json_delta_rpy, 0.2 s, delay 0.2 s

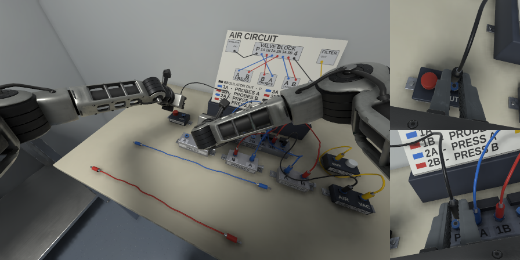R 557 -102 106, 83 -37 -41, -40 -92 0, 12. L 653 67 105, 65 -29 -70, -40 -92 0, 12. Base. Head 0 45. Camera 121 0 476, 71 0 -71, 0 -100 0

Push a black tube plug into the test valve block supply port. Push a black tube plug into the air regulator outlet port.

{"right": {"position": {"x": 7.1, "y": 2.8, "z": -10.9}, "rotation": {"roll": 0.0, "pitch": 0.5, "yaw": -0.1}, "grip": 0.00}, "left": {"position": {"x": -0.7, "y": -2.4, "z": -9.8}, "grip": 0.00}}
